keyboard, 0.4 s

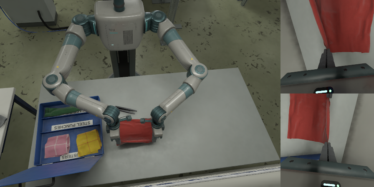R -91 1046 207, 9 94 -32, 11 -33 -94, 2. L 128 1112 234, -1 95 -32, -11 32 94, 2. Base. Camera 2045, 3 89 45, 100 -4 0

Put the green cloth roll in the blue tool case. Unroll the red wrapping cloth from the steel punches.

R> d4 f29 s30 k2 x2 L> d2 f16 s17 k2 x2
